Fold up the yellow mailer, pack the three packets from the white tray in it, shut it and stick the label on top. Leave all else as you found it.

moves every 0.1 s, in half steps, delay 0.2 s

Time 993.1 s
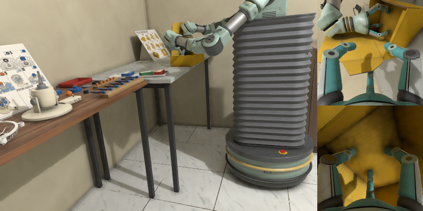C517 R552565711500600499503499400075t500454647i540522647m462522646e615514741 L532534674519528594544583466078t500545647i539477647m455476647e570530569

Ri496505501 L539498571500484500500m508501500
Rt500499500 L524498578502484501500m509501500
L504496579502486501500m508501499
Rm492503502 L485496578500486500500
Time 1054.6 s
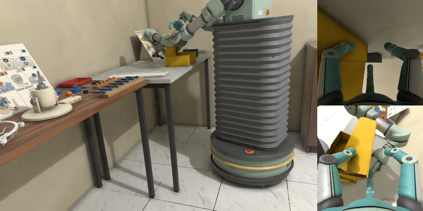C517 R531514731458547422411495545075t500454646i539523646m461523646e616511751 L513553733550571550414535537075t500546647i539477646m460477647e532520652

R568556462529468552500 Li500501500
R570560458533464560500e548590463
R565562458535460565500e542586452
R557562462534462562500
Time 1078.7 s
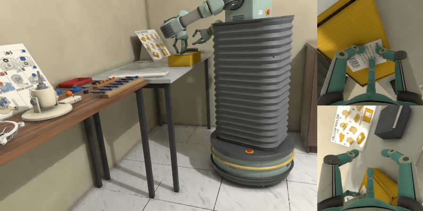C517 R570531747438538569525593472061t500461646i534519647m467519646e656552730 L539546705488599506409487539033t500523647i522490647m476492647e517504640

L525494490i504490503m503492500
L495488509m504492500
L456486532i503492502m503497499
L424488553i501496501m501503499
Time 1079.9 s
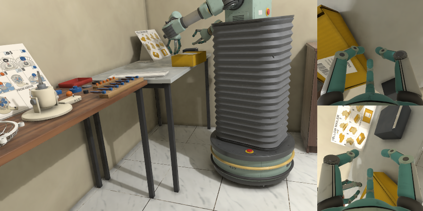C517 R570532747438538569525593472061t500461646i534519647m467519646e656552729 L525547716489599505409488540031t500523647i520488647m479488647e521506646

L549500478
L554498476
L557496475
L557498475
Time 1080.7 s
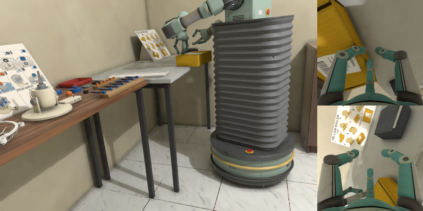C517 R570532747438538569525593472061t500461646i534519647m467519646e656552730 L541548710489599505409488540030t500523647i519490646m479488647e519505644

L539498483e502496507
L521498489e502500505
Le502504501
Li500501500
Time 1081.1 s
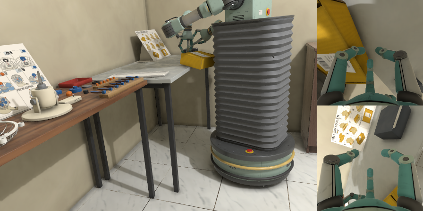C517 R570532747438538569525593472061t500461646i534519647m467519646e656552730 L547548707489599505409488540031t500523647i520488647m479488647e519504645

hold
hold
hold
hold
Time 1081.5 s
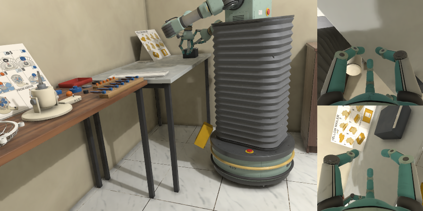C517 R570532747438538569525593472061t500461646i534519647m467519646e656552730 L548548707489599505409488540031t500523647i520488647m479488647e519504645

R503496497
hold
hold
hold
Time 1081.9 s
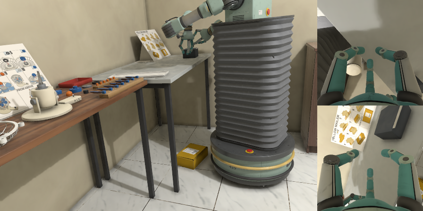C517 R570531747438538569525593472061t500461646i534519647m467519646e656552729 L548548707489599505409488540031t500523647i520488647m479488647e519504645

L503478499
R501498498 L500458496t500504500i504498500m497499500
L485444477t500513500i511494500m490494500
L468446456t500514500i513493500m488493500
L446452428e460466425
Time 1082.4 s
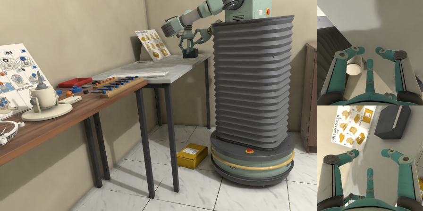C517 R570531747438538569525593472061t500461646i534519647m467519646e656553729 L547544707489599505409488539035t500526647i522487647m478487647e518500645

L430456407e460476401
L422458395m498499500
L420460390
L419460392
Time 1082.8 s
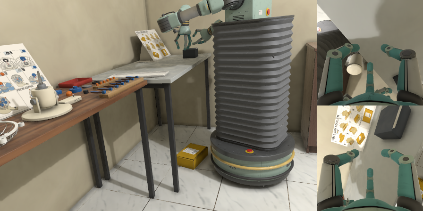C517 R570532747438538569525593472061t500461646i534519647m467519646e656553729 L539537695489599505409488539060t500538647i533481647m467481647e511494631

L423460398
L445470426
hold
hold
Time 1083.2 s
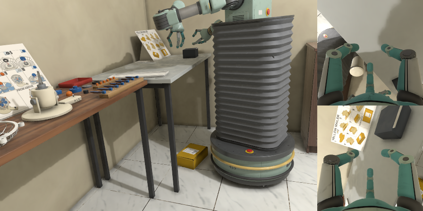C517 R570531746438538569525593472061t500461646i534519647m467519646e656552729 L525531678489599505409488539060t500538647i534481647m467481647e507490610

hold
hold
hold
hold
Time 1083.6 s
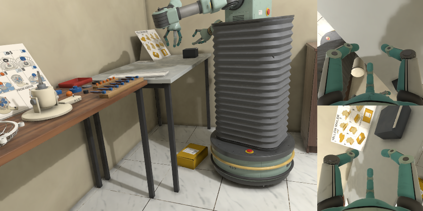C517 R570532747438538569525593472061t500461646i534519647m467519646e656552729 L523530675489599505409488540060t500538647i534481647m467481647e507489608

hold
hold
L504498501
hold
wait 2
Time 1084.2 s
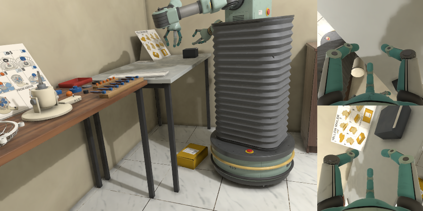C517 R570531746438538569525593472061t500461646i534519647m467519646e656553729 L523530675489599505409488540060t500538647i534481647m467481647e507489608

hold
B493503502
B481507507
B466512511
B455516515
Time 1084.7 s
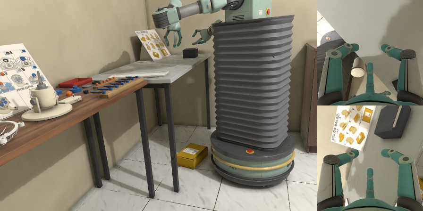C517 R570532744438538568526592471061t500461646i534519647m467519646e657553726 L524530673489599504409489539060t500538647i534481647m467481647e509489604

B446520518
B441521520
B440521520
B444520519
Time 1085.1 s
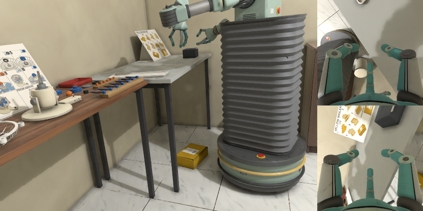C517 R577531719434537566526593474061t500461646i534519647m467519646e663553707 L534530645489599504407488534060t500538647i534481647m467481647e521489578

B452518516
R500500504500500500500 B462514513
B475509509
hold
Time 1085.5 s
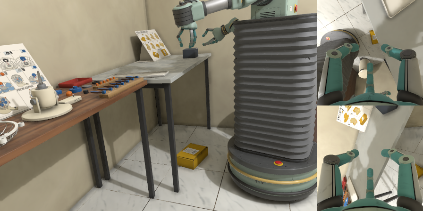C517 R583531697432537563528593475061t500461646i534519647m467519646e670552690 L544530621488599504405488530060t500538647i534481647m467481647e534489554

hold
hold
hold
hold
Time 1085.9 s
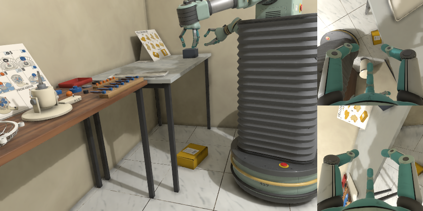C517 R583532695431538562528593475061t500461646i534519647m467519646e671552688 L544530619489599503405488529060t500538647i534481647m467481647e536489551

hold
L503496497
hold
hold
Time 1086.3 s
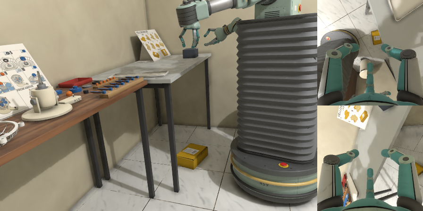C517 R584531694431537562528593475061t500461646i534519647m467519646e671553687 L545530618488599504405488529060t500538647i534481647m467481647e536489550

hold
hold
hold
R518534503474508505500 L513540499511476498500
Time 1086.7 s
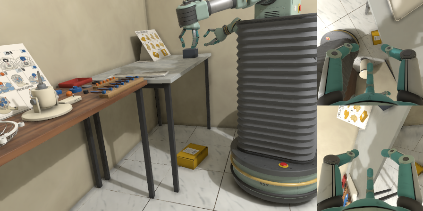C517 R584532695431538562528593475061t500461646i534519647m467519646e671553687 L545530619489599504405488529060t500538647i534481647m467481647e536489551

R532574506450514513500 L526584499526450495500
R546606509429520518500 L536622496535430492500
R550614510422522520500 L540630496540424492500e561632435
R553616512421526517500 L540632496538422489500e573630432
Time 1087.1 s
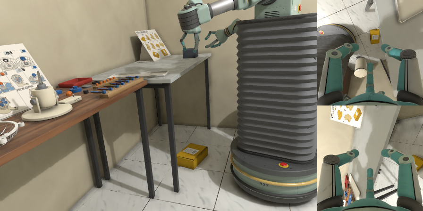C517 R587541695432547557521586455061t500461646i534519647m467519646e678555684 L547541619489599511401488508061t500538647i534481647m467481647e540499546

R551618511422528515500 L541632499539424487500e584626431
R551618513423532511500 L539632498539424483500e594614429
R549618512422534509500 L539634498540426479500e603606426
R551616513423536505500 L539634498541426477500
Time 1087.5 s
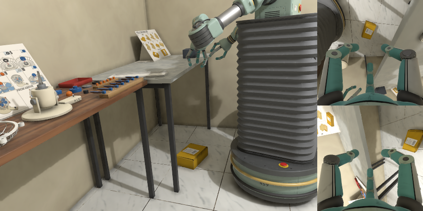C517 R595561697435563542505559419061t500461646i534519647m467519646e694558680 L554562619488595528407499463061t500538647i534481647m467481647e552520534

R551616511424538503500 L537636497540430479500
R551618511427542500500 L529642498530446484500
R550618510429546494500 L518648498519468490500
R549618512431548491500 L509656499
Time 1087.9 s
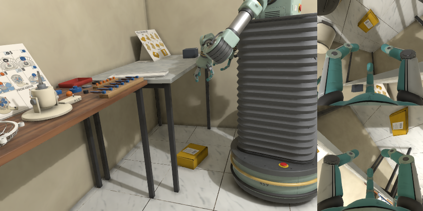C517 R603581698441577525484520403061t500461646i534519647m467519646e705558676 L559585619486589542429521433061t500538647i534481647m467481647e570535524

R547618511432546487500e506504483 L503660499
R541624505442540491500e503506482 L503662499502498501500
R535630498454530491500e498506478 L503662499
R523640490472520496500e494508472 L503660499
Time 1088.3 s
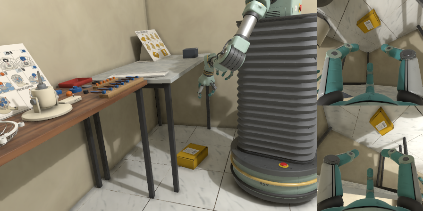C517 R611601699450586508460485410061t500461646i534519647m467519646e707558673 L560611619485588545434525429061t500538647i534481647m467481647e580543525

R515646484e484510470 L503660499
R509652478e475512469 L502660501
R507654475e464512476 L500652500
R507654475e453510484 L500606500499500502500
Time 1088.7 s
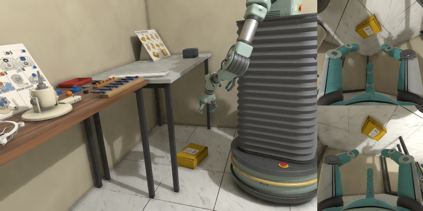C517 R614625697452588501452474416061t500461646i534519647m467519646e705560669 L560638619485588545434526429061t500538647i534481647m467481647e586550534

R507644477e443508491 L498556499
R506602483
R505554491
hold
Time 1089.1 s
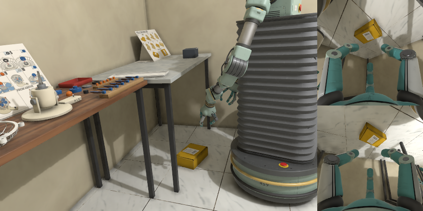C517 R615649693452588501452474416061t500461646i534519647m467519646e697561667 L560652619485588545434525429061t500538647i534481647m467481647e588553543

hold
hold
hold
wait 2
R498498499
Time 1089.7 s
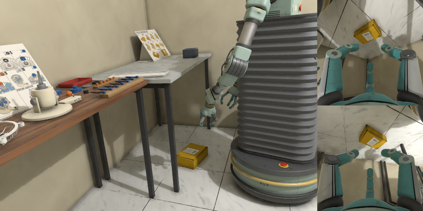C517 R615651693452588501452475416061t500461646i534519647m467519646e696561667 L560652619485588545434525429061t500538647i534481647m467481647e588553543

hold
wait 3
R502502501 L503500499
R502508501e497512501 L503508499e500512500
R502520501e497522501 L503518499e500524500
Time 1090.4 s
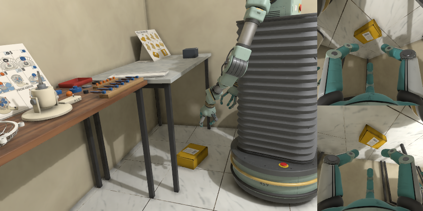C517 R615652693452588501452475416061t500461646i534519647m467519646e696561667 L560652619485588545434525429061t500538647i534481647m467481647e588553543

R501530498e500536500 L501530498e500536500
R501540498e500544500 L500540500e500544500
R501548498e497550501 L500550500e499550504
R502558501e492554503 L500558500e499554508
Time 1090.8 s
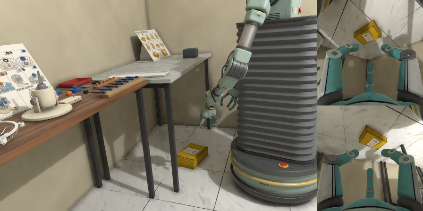C517 R615656693452588501452475416061t500461646i534519647m467519646e696566667 L560656619485588545434525429061t500538647i534481647m467481647e588558543

R500560500e490554503 L500560500e498556510
R500558500e493554502 L500556500e500554506
R501556498e495554502 L502554501e499554504
R501554498e497554501 L502552501e499554502
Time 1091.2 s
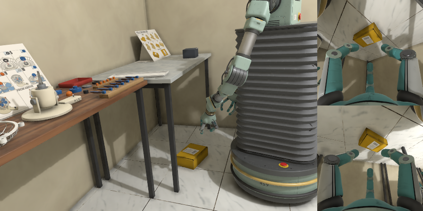C517 R615666693452588501452475416061t500461646i534519647m467519646e695574667 L560666619485588545434525429061t500538647i534481647m467481647e588567544

R503550499e499554502 L503550499e498554499
R502550501e499554502 L501550498e499554502
R502548501e500554500 L501550498e500552500
R500552500e497554501 L500552500e499554502
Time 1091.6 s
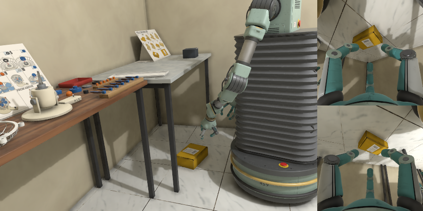C517 R615675693452588501452475416061t500461646i534519647m467519646e695583667 L560675619485588545434525429061t500538647i534481647m467481647e588576544

R500550500e497556501 L500552500e499554502
R500554500e497556501 L500554500e499556504
R500552500e497556501 L500552500e499556502
R502552501e498556499 L500552500e500556500
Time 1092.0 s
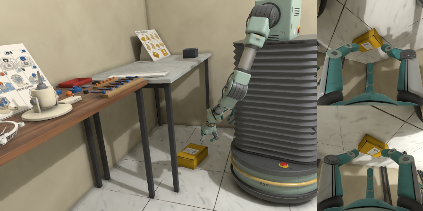C517 R615684693452588501452475416061t500461646i534519647m467519646e695592667 L560684619485588545434525429061t500538647i534481647m467481647e588585544

R501554498e497556501 L500552500e499556502
R501552498e498556499 L503552499e500556500
R501552498e499556502 L503552499e498554499
R500552500e497556501 L503552499e497556501
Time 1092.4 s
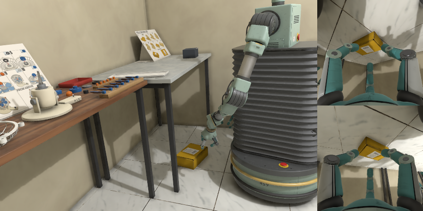C517 R615693693452588501452475416061t500461646i534519647m467519646e695601667 L560693619485588545434525429061t500538647i534481647m467481647e588594544

R502552501e499556502 L501552498e498554499
R502552501e497556501 L500552500e499556502
R500552500e497556501 L500552500e499556502
R500554500e497556501 L500552500e499556502
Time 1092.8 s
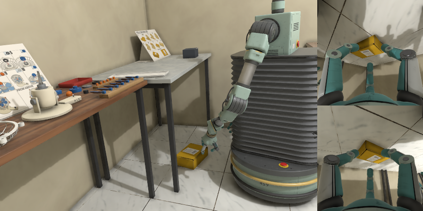C517 R615702693452588501452475416061t500461646i534519647m467519646e695610667 L560702619485588545434525429061t500538647i534481647m467481647e588603544

R500552500e498556499 L500552500e499556502
R500552500e497556501 L500552500e499556502
R500552500e498556499 L500552500e499556502
R501554498e497556501 L500554500e499556502
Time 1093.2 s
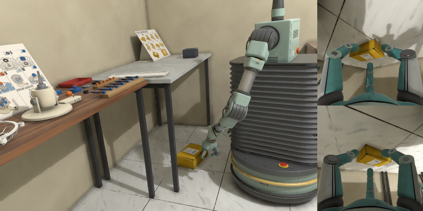C517 R615711693452588501452475416061t500461646i534519647m467519646e695619667 L560711619485588545434525429061t500538647i534481647m467481647e588612544

R500552500e500556500 L502552501e500556500
R500552500e500556500 L500552500e500556500
R502548501e502556501 L500548500e499554497
R503542499e507554498 L500540500e498552493
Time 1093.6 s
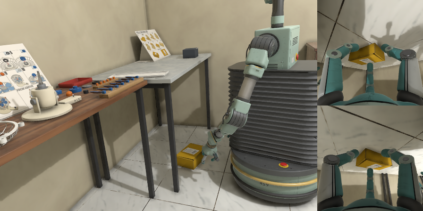C517 R615720693452588501452475416061t500461646i534519647m467519646e695628667 L560720619485588545434525429061t500538647i534481647m467481647e588621544

R501532498e507546498 L500530500e498542493
R500520500e503532499 L500520500e500530496
R500510500 L501512498
hold
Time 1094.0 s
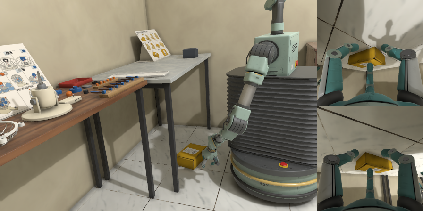C517 R615726693452588501452475416061t500461646i534519647m467519646e696636667 L560726619485588545434525429061t500538647i534481647m467481647e588628543

hold
R500500500
hold
hold
B503500500
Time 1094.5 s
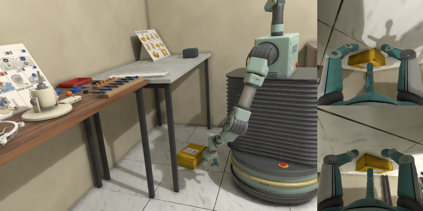C517 R615727693452588501452475416061t500461646i534519647m467519646e696637667 L560727619485588545434525429061t500538647i534481647m467481647e588629543

B511500500
B525500501
L499500502 B539499501
B551499502
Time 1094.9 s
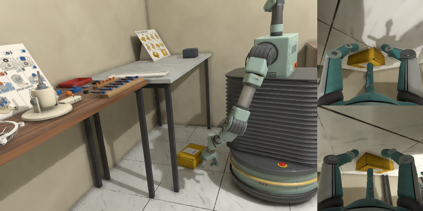C517 R611727696452588501452475416061t500461646i534519647m467519646e692637669 L557727621484588545434525429061t500538647i534481647m467481647e585629546

B559499502
B564499502
B565499502
B563499502
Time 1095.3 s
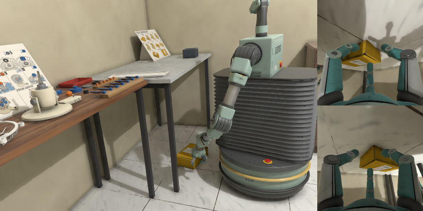C517 R592727710452588501452475416061t500461646i534519647m467519646e673637684 L538727635484588545435525429061t500538647i534481647m467481647e567629559

B556499502
B547499502
B535499501
B521500501
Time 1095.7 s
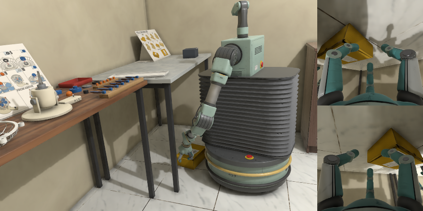C517 R573727724452588501453475416061t500461646i534519647m467519646e654637698 L519727649484588545435525428061t500538647i534481647m467481647e548629573

hold
hold
hold
hold
